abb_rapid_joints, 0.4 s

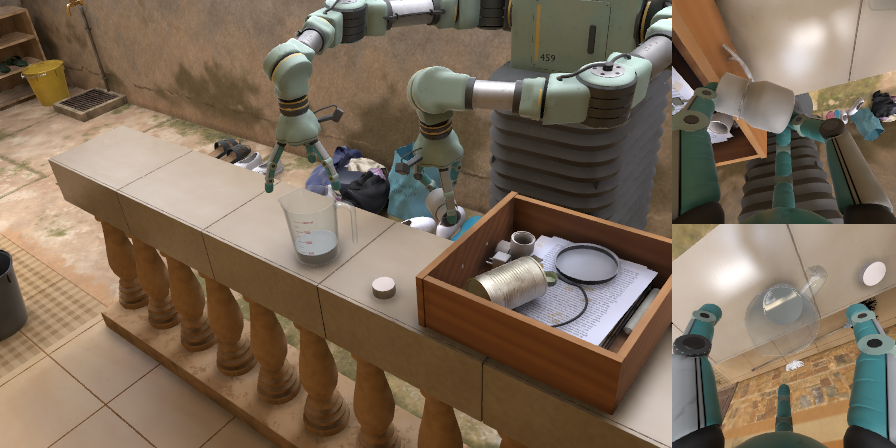R joints 98 37 -102 61 -114 105 136, 622 -332 205, 0 0 -100, 84 55 0, 142, tips 0 -82 147, 71 41 147, -71 41 147. L joints 87 1 -85 70 -122 114 -42, 501 -72 179, -17 -7 -98, 29 -96 2, 51, tips 0 9 146, 67 -39 147, -11 -7 147. Torso joints 290. Camera 1414 545 842, -59 -60 -55, -65 75 -12
T_ROB_R: MoveAbsJ [98.3,36.8,-101.8,60.7,-114.3,105.2,136.4], vmax, fine, tool0;
T_ROB_R: g_MoveTo 142.1;
T_ROB_R: Set_thumb [0.0,-81.8,146.7];
T_ROB_R: Set_index [70.7,40.8,146.7];
T_ROB_R: Set_middle [-70.7,40.8,146.7];
T_ROB_L: MoveAbsJ [87.2,0.9,-84.9,69.9,-122.2,114.5,-41.6], vmax, fine, tool0;
T_ROB_L: g_MoveTo 50.8;
T_ROB_L: Set_thumb [0.0,9.3,146.2];
T_ROB_L: Set_index [67.0,-39.5,147.0];
T_ROB_L: Set_middle [-10.8,-7.3,147.3];
Set_torso [289.8];

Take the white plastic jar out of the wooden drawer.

T_ROB_R: MoveAbsJ [98.1,36.8,-101.8,60.7,-114.3,105.1,136.5], vmax, fine, tool0;
T_ROB_R: Set_index [70.7,40.8,146.8];
T_ROB_R: Set_middle [-70.7,40.8,146.8];
T_ROB_L: MoveAbsJ [81.1,-10.2,-78.6,63.0,-132.1,110.0,2.5], vmax, fine, tool0;
T_ROB_L: g_MoveTo 36.0;
T_ROB_L: Set_thumb [0.0,6.2,144.6];
T_ROB_L: Set_index [56.0,-33.2,151.1];
T_ROB_L: Set_middle [-4.8,-10.0,145.4];
Set_torso [290.8];
